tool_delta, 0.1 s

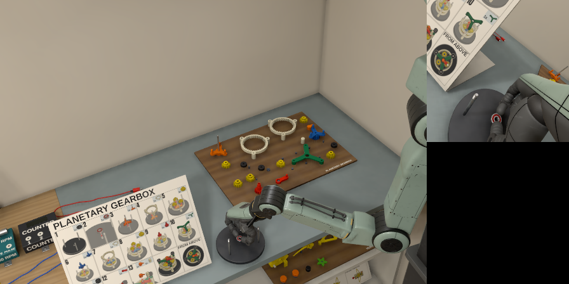R -6 1245 1005, -2 99 -11, -63 7 77, 6, tips 22 37 128, 24 71 130, 8 53 77, -13 51 68. Base. Camera 1271, -5 64 77, 100 8 0

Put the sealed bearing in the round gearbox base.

R499501502504503499494t500506497i501494497m500500500r500500500 B500500500
